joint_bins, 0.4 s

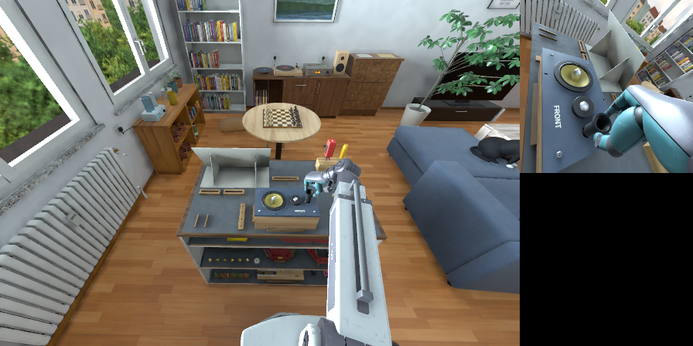R joints 15 92 45 32 -74 -64, 625 -47 208, 0 -1 -100, 71 70 -1, 12, tips 15 24 122, 15 70 123, 7 32 70, -8 28 64, -17 31 57. Torso joints 694. Base. Camera 36 173 879, 73 2 -69, 2 -100 0

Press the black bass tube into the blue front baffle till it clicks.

128 124 130 129 131 126 0 128 127 128 128 128 128 128 128 128 128 129 128 128 128 128 128 128 128 128
